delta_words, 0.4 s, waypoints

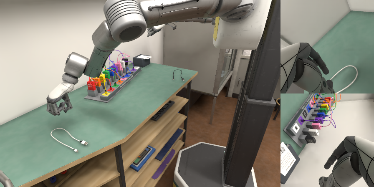R 69 293 1540, -56 65 52, -68 1 -73, 10, tips 15 32 134, 16 70 136, 7 47 81, -11 43 72. L -364 443 660, 1 100 0, 72 0 69, 6, tips 17 -35 123, 19 -67 124, 6 -47 80, -11 -43 71. Base. Camera 1373, -2 48 88, 100 4 0

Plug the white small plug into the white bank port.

R right 0 open 1t500499500i500500499m500500500r500499500 L left 3 down 108 ccw 1 close 1t500501500i500500500m500500500r500500499 B500500500
